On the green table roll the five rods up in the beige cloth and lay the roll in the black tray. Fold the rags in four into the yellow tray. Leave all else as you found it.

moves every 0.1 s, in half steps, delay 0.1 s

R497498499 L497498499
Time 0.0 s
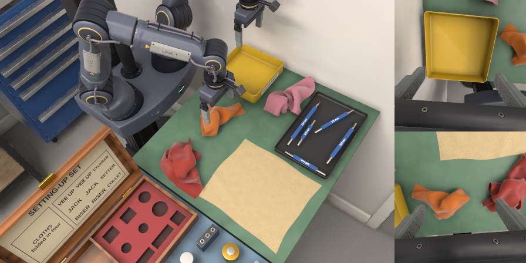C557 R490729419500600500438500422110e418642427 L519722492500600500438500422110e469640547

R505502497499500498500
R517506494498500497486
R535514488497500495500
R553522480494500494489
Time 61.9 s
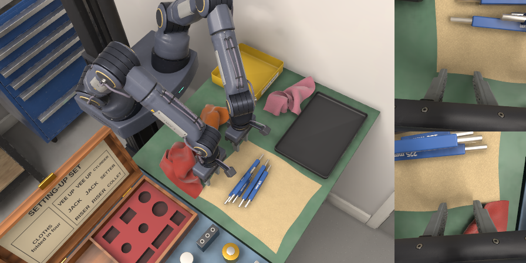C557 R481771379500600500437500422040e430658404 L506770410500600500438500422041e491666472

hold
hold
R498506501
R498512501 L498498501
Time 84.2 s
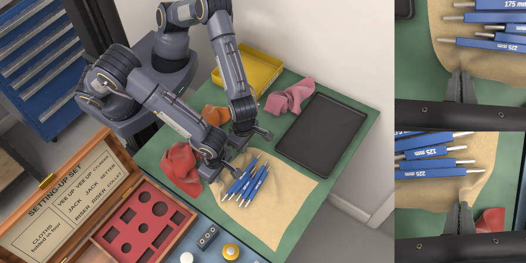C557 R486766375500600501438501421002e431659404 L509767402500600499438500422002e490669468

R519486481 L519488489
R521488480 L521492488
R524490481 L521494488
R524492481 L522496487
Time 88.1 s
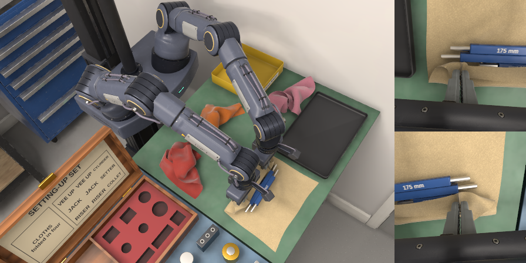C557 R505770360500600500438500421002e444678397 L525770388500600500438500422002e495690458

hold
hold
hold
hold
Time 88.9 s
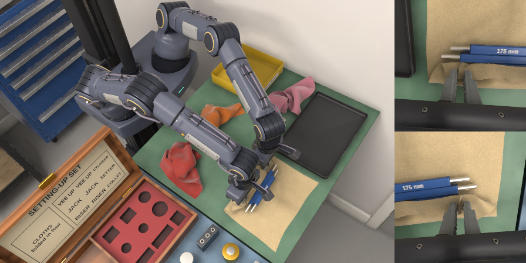C557 R505770360500600500438500421014e444678397 L526770388500600500438500422010e495691457

hold
hold
R499498503500500500515 L499498503500500500515
hold
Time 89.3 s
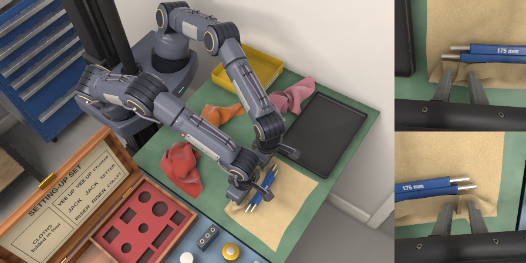C557 R505770360500600500438500422024e444678397 L525770388500600500438500422024e495690458

hold
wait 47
R498498501500500500511 L499498503500500500511
R498496501
R498494501 L499496503
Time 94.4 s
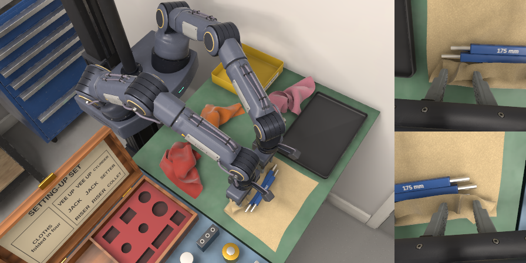C557 R505770360500600500438500422041e445678397 L526770388500600500438500422039e495691458

R498490501 L499490503
R498484501 L499484503
R498484501 L500482504
R497486502 L500486504
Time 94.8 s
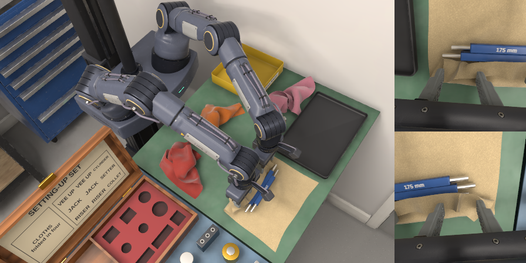C557 R505768359500600500438500422050e444677397 L526768388500600501438500422050e495690458

hold
R498494501
hold
L498498504
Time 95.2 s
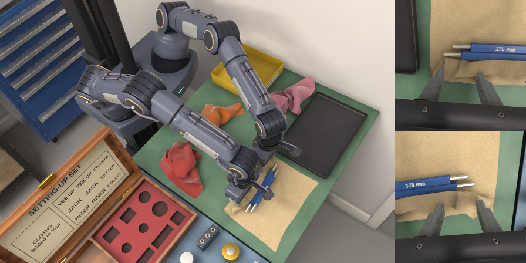C557 R505767359500600500438500422050e444677397 L526767388500600501438500422050e495689458

hold
hold
R492500507 L494500506
R485502514 L489502509
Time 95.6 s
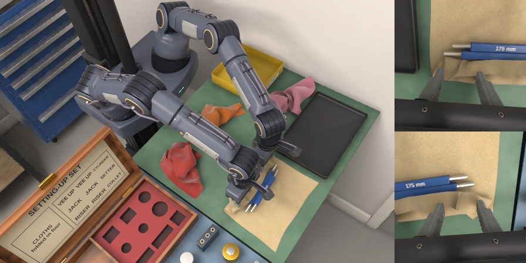C557 R505767359500600500438500422050e444677397 L526767388500600501438500422050e495689458

R477502521 L482502516
R472504524 L477502521
R471506522 L477506521
R475510520 L482510516
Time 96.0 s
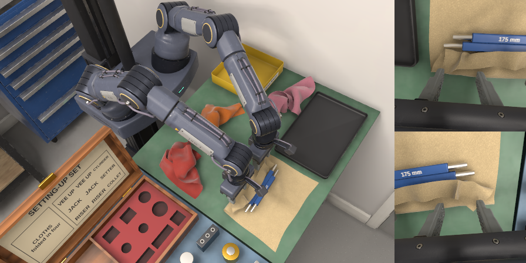C557 R500768363500600500438500422050e440671399 L522768392500600500438500422050e494683461

R487512513 L489514509
R496514505 L498514504
R505512497 L505512497
R510506494 L510506494
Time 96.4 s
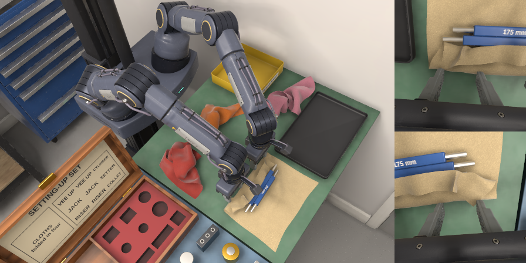C557 R498771364500600500438500422050e440671399 L521771392500600501438501422050e494683461

R514500492 L512500493
R514498489 L514498492
R516498488 L514498492
R516500488 L514500489
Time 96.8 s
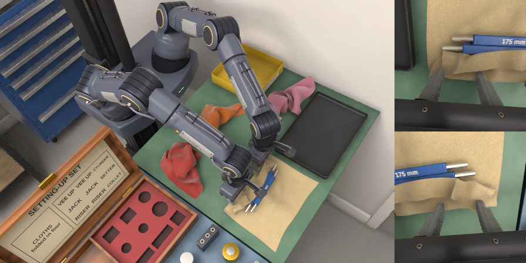C557 R502771362500600501438500422050e443675398 L524771390500600500438500422050e495688459

R514498489 L514500492
R514498489 L514498492
R515498491 L514498492
R517498490 L514498489
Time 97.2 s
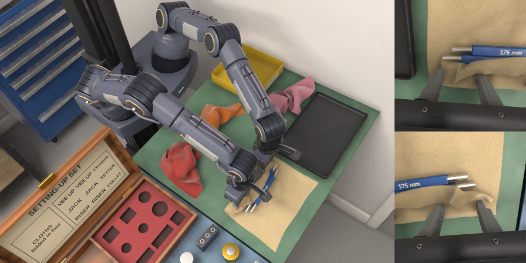C557 R505771359500600500438500422050e444678397 L526771388500600501438500422050e495691457

R515498491 L514500489
R514498489 L513498490
R511498491 L510498494
R509498495 L507498496
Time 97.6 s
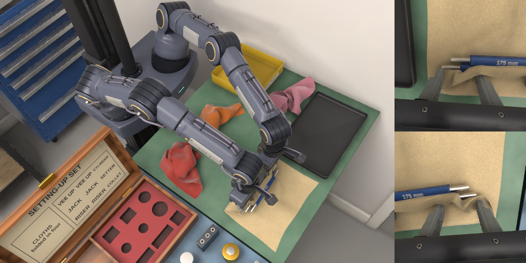C557 R508771357500600501438500422050e446682396 L529771385500600501438500422050e495698455

hold
R501500502
hold
hold
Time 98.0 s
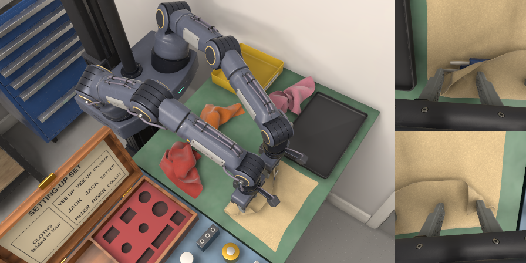C557 R509771356500600500438500422050e447683396 L530771385500600501438500422050e495701454

hold
hold
L499498505
hold
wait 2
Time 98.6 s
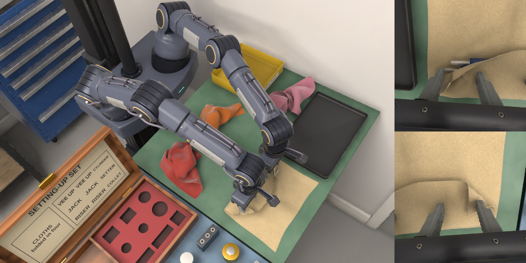C557 R509771356500600500438500422050e447684396 L530771385500600501438500422050e495701454

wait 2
R500494500 L499496503496500498500
R502492499 L501492502495500496500
R507488496 L503486498493500492500
R512486493 L508484493492500491500
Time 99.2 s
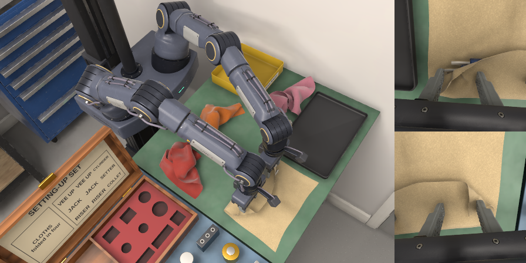C557 R509771356500600500438500422050e447684396 L531770385502600498438500422050e495698455

R516486488 L513486487491500489500
R518488484 L518488484490500487500
R520488483499500498500 L519488481490500487500
R520488483 L518488480491500489500
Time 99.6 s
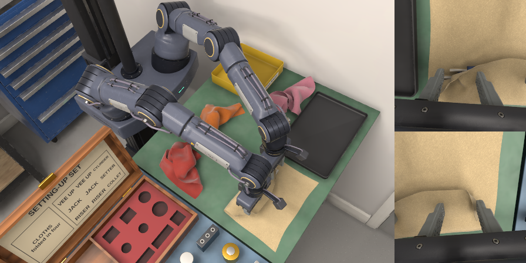C557 R513768352500600500438500422050e450690395 L534768381511599491438500422050e494694456

R522490482494500494500 L518490480491500489500
R520494483491500489500 L518494480493500488500
R517494485490500487500 L515494486495500491500
R511494491492500491500 L510496489494500494500
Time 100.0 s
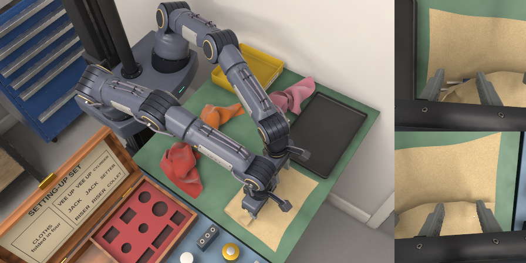C557 R518767348506600496438500422050e450692395 L538766376518597486438500422050e493696454

R507496496 L507498496
L503498501499500498500
R498498501499500498500
hold
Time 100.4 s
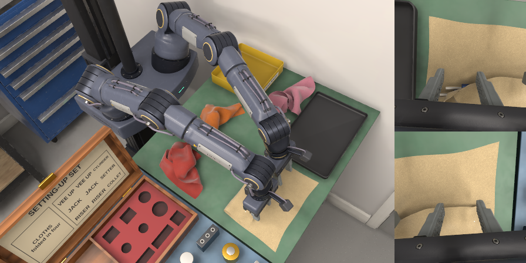C557 R519766347508600494438500422050e451692395 L539766375519597485438500422050e493697454

hold
R498504504501500502500 L498502504
R498510504 L498508504501500502500
R496518505502500503500 L496516505502500503500
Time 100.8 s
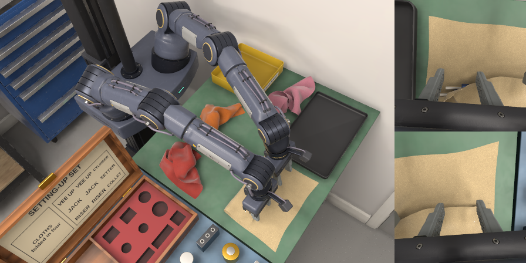C557 R519767348508600494438500422050e450691395 L539767375519597485438500422050e493697454

R494520506503500505500 L496522505502500503500
R494524506503500505500 L497524507502500503500
R494524506503500505500 L495524508503500505500
R492520507505500504500 L492518507503500505500
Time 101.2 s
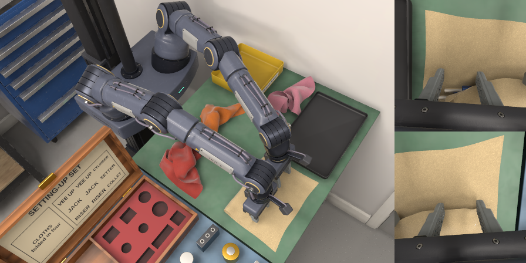C557 R518772348504600496438500422050e452697394 L539772376516598487438500422050e494703453

R492514510505500504500 L489514509505500504500
R487506510503500505500 L488506512505500504500
R487502513503500505500 L485502514504500507500
R485498514 L483500515504500507500
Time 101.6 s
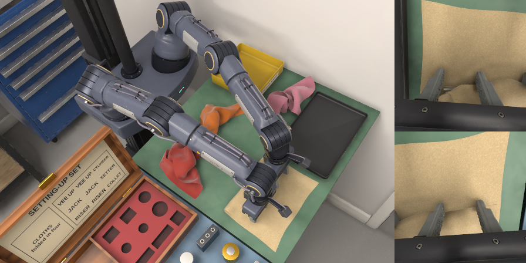C557 R516775349501600499438500422050e452699394 L537774377513599490438500422050e494705452

R485498514 L483498515504500507500
R482498513 L483498515506500506500
R483498515 L485498514506500506500
R483498515 L485500514504500507500
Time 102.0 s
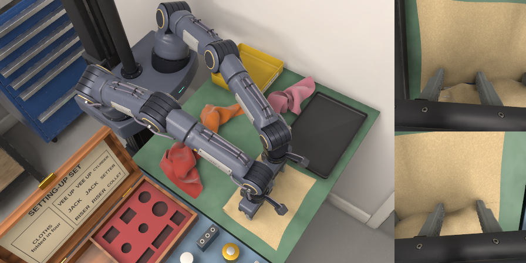C557 R514775351501600500438500422050e451694394 L534774379509599494438500421050e494704453

R483498515 L486500515504500507500
R482498513 L486500515504500507500
R483498515 L485498514505500504500
R485498514 L485498514505500504500
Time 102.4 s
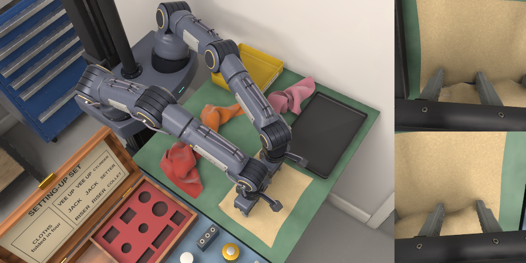C557 R510775354501600500438500422050e448687395 L531775381504600497438500421050e494704453

R485498514 L485498514503500505500
R487498510 L488500512503500505500
R491498508 L492498510502500503500
R494498506
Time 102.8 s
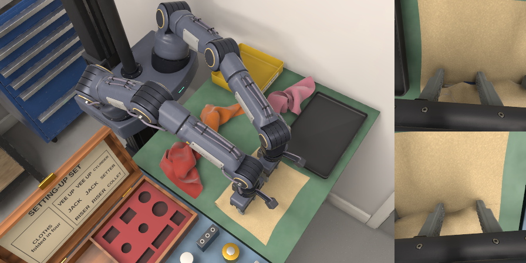C557 R508775356501600500438500422050e447684395 L529775383501600500438500421050e494703453

L497498507
hold
L498498504
hold
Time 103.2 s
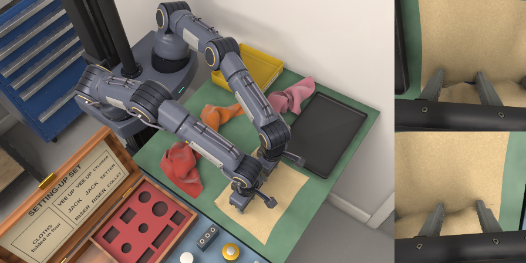C557 R508775356500600500438500422050e447683395 L529775383500600500438500421050e495702454

hold
R496498505 L494498506
R491498508 L490498511
R487498513 L487498513
R483498515 L483498515
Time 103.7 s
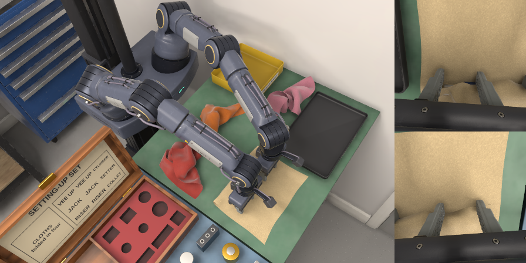C557 R507775357501600500438500422050e446683395 L528775384500600500438500421050e495700454

R482498516 L482498516
R479498515 L480496517
R480498517 L480498517
R482498516 L481498519
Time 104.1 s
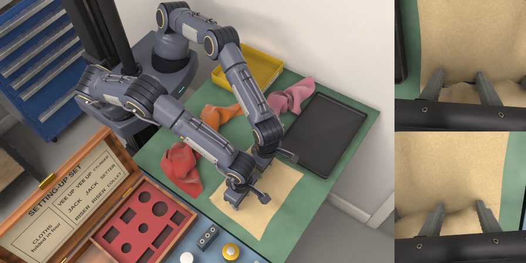C557 R503775360501600500438500422050e444679396 L524775387501600500438500421050e494693456

R482498516 L483498518e508484509
R483498515 L484498517e508486509
R483498515 L483498515
R487496513 L487496513
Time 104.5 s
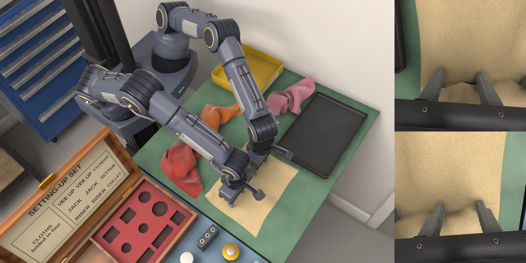C557 R500775362501600500438500422050e442675397 L521775390500600500438500421050e495688459

R495490503 L496490505
R508484493 L510484497
R518476484 L522476489
R524474481 L528474485
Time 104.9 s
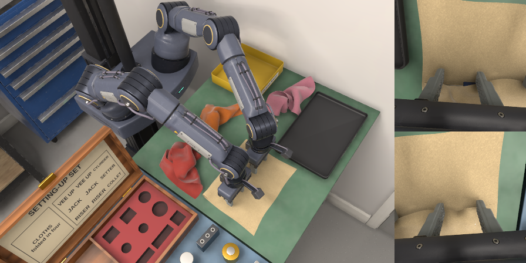C557 R500773362500600500438500422050e441673398 L521772390501600500438500421050e495686459

R528474476 L532474483
R530478472500500500496 L534480482498500497496
R532490469 L539490479493500492500
R534500468 L542500477490500487500
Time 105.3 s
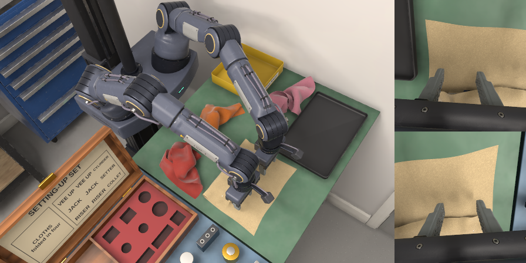C557 R506768357500600500438500422050e444678396 L528768386502600499438500421050e495692457

R535506465 L545506478489500486500
R536506467500500500496 L542508477489500486494
R527506472 L535504481491500489500
R521506480 L525502487492500491500
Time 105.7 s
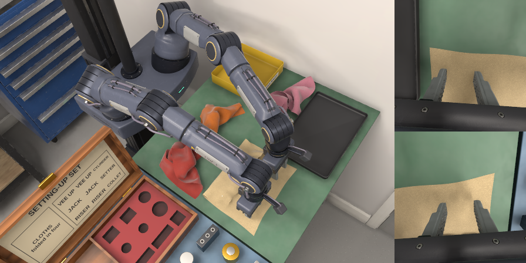C557 R513769349500600500438500422042e449691394 L537769380511599492438500421042e496698455

L514500496
R502500499
hold
hold
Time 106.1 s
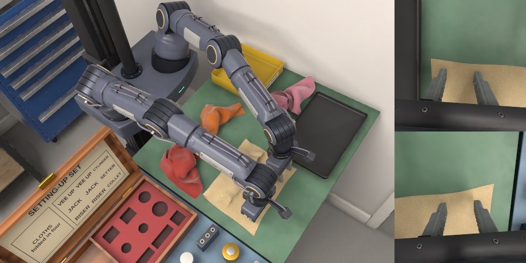C557 R515770347500600500438500422042e452700393 L540770379514598489438500421042e496701455

R497504499499500498500 L500504504
R498510497 L503510505
R499514494496500498500 L508516505
R499516494496500498500 L508516505
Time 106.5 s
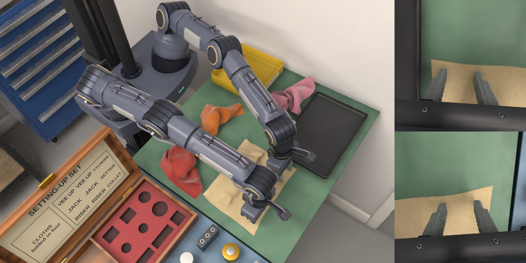C557 R515772346501600500438500422042e452701393 L541771379514598489438500421042e496702455

R498512497 L504514507
R497510499499500498500 L501508506
R498508501 L500506504
R497506502 L499506503
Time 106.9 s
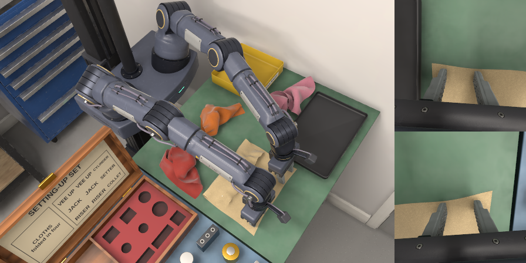C557 R515774345502600498438500422042e452702392 L542774379514598489438500421042e497704455

R498504501 L499504503
R498502504 L498504504
R498502504
hold
